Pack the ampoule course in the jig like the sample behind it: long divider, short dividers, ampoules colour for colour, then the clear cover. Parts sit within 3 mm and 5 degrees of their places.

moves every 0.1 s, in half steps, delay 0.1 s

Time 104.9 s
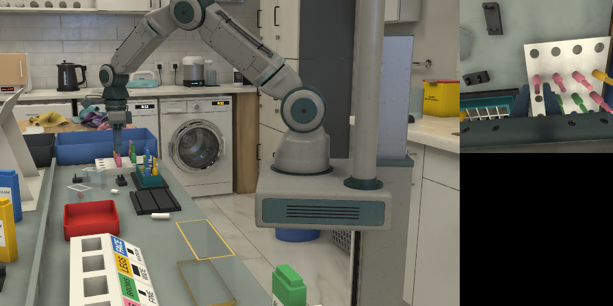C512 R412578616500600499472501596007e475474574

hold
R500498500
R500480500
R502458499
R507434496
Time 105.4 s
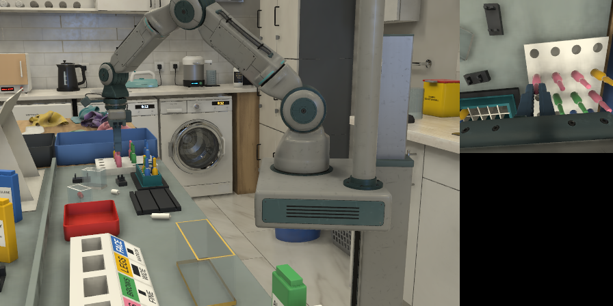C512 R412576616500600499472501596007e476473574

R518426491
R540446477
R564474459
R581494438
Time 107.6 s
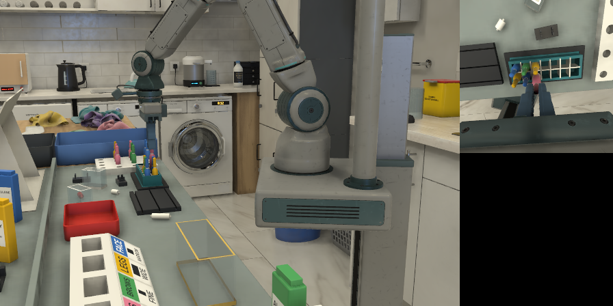C512 R443569584500600500472500596007e504451559

R500504500
R500506500
R500508500
R500510500
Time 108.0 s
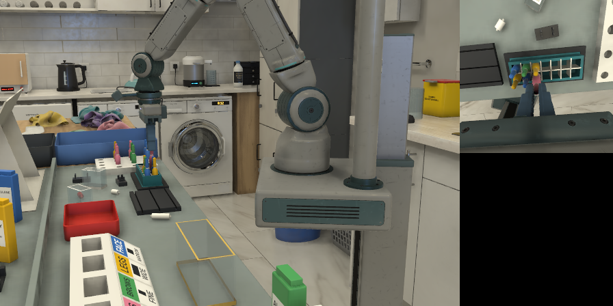C512 R443570583500600500472500596007e503451559

R500512500
R500512500
R500510500
R500510500
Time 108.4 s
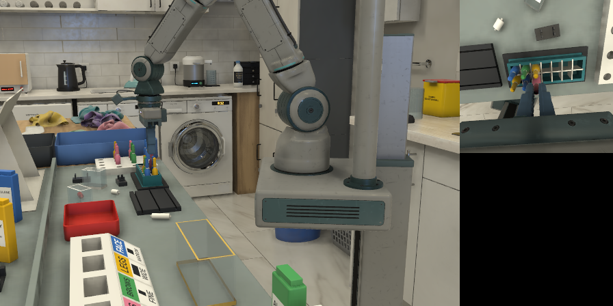C512 R443572583500600500472500596007e502452559

R500512500
R500512500
R500510500
R502510499
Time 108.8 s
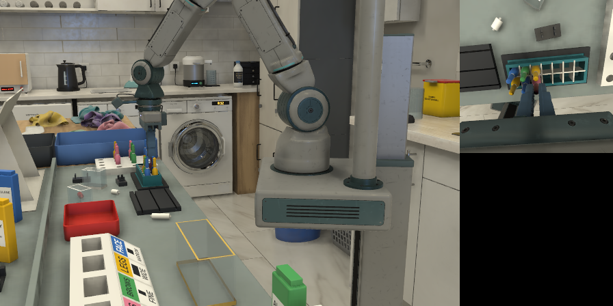C512 R443575583500600500472500596007e500453559

R502508499
R500508500
hold
hold
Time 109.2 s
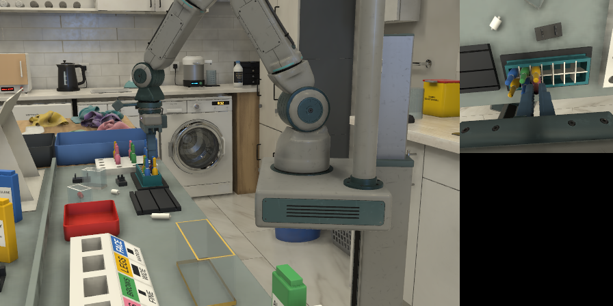C512 R443576583500600500472500596007e499454559

R500500500
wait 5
R500500500500500500504
hold
hold
hold
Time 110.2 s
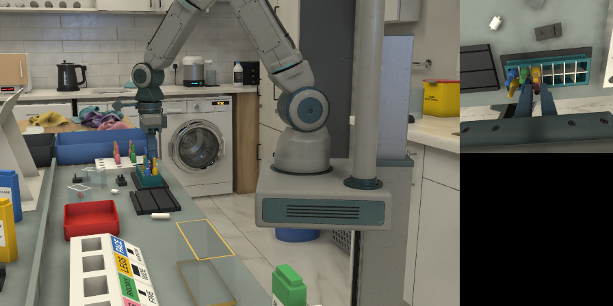C512 R443576583500600500472500596011e499454559

R500492500
R500476500
R500458506
R498446517
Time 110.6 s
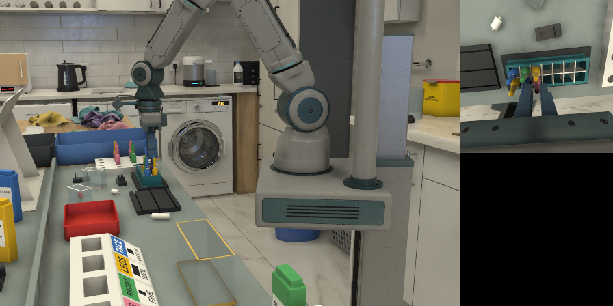C512 R443574583500600500472500596011e501453559

R493450537500500500510
R486472566
R480492590
R477500609
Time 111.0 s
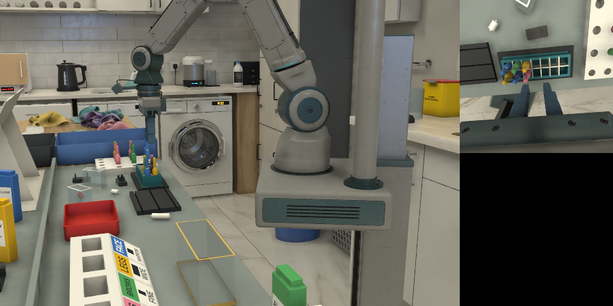C512 R441565593500600500471500596021e502452563

R475500620
R474500624
R474500622
R475500620
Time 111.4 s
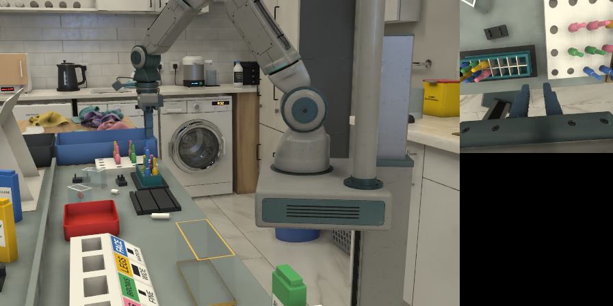C512 R436565615500600499472501596021e495457572

R479506611e456544553
R482520589e458544546
R485532562502500499500
R492536533
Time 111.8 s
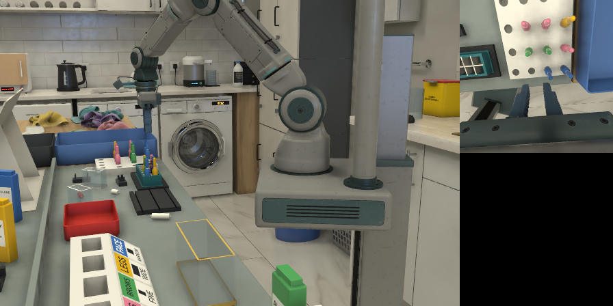C512 R432567638500600499471501596021e486466583

R497530513
hold
hold
hold
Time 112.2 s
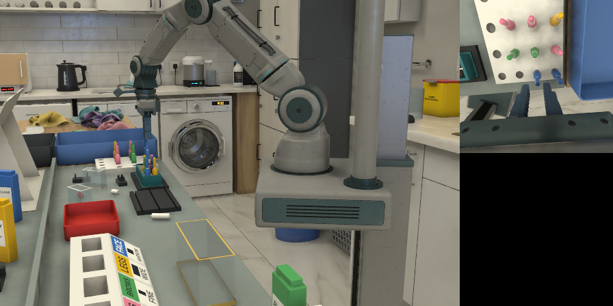C512 R430573643500600499471501596021e483470587

R500500500
R500502500
R498506501
R496510501
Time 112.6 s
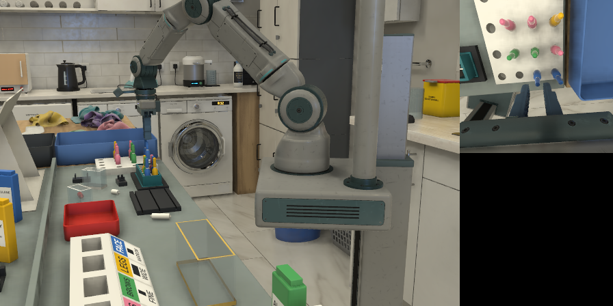C512 R430573643500600500471500596021e482470587

R497516503
R499520502
R500520500
R500518500
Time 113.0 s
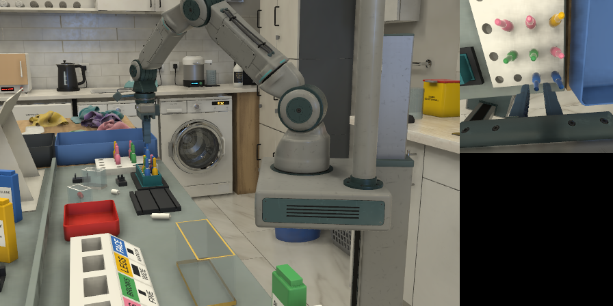C512 R430576643500600500471501596021e481471588

R500512500
R500508500500500500485
hold
hold
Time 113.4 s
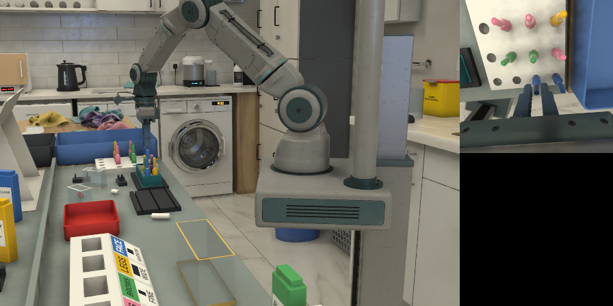C512 R430579643500600500471500596008e480472588

hold
R500492500
R500476500500500500497
R501454498
R502432493
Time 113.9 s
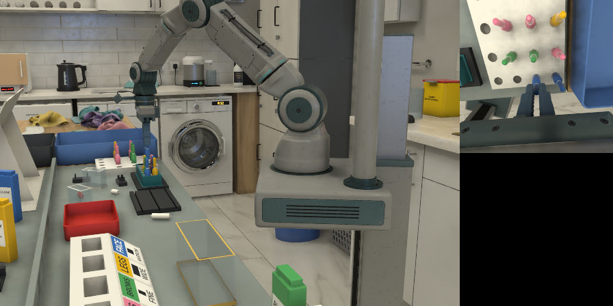C512 R430575643500600500471501596007e482470587

R503428479
R506450453
R509478423
R513494398
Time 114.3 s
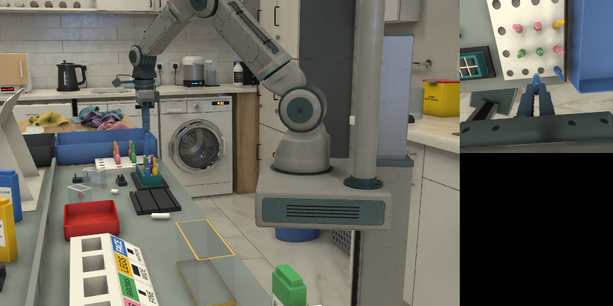C512 R431564638500600500471500596007e487465583

R513500383
R513500377
R516500378e536470441
R516500380498500501500e535474445
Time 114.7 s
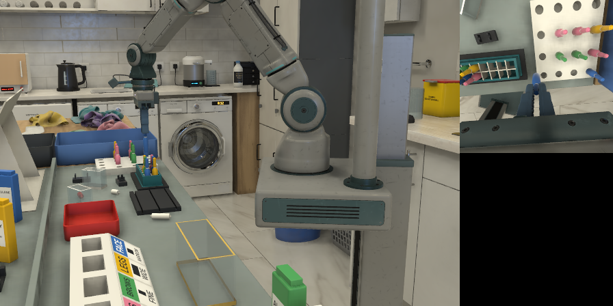C512 R434563611500600500471500596007e496456568

R513502389
R510508411
R509518438
R504526468
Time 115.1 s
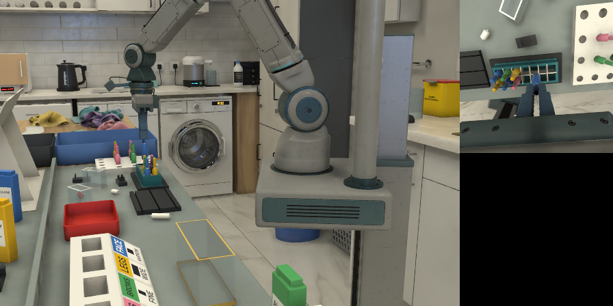C512 R437564590500600500472500596007e501453560

R501524487
R499514498
R500504500
hold
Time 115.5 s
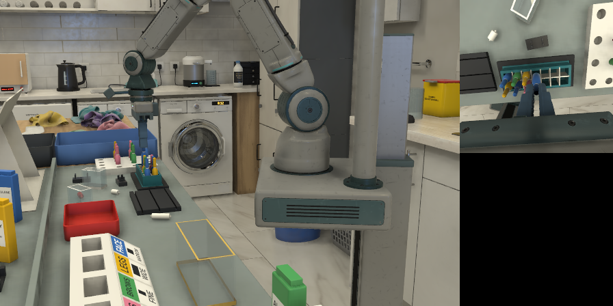C512 R437568588500600500472501596007e499453560

R500500500
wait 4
R499502498
hold
R499504498
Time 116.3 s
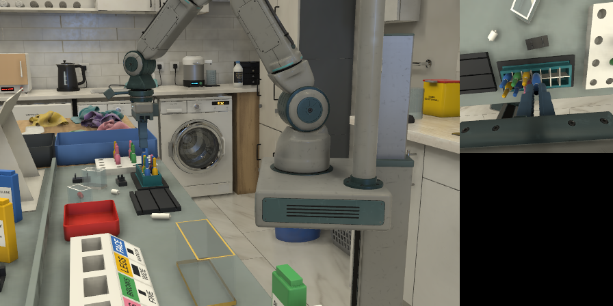C512 R437569587500600499472501596007e499453560

hold
R500506500
R500508500
R500510500
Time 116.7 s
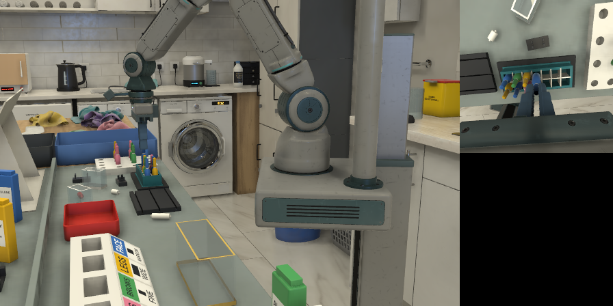C512 R437570587500600499472501596007e499454560

R500510500
R500512500
R500512500
R500512500
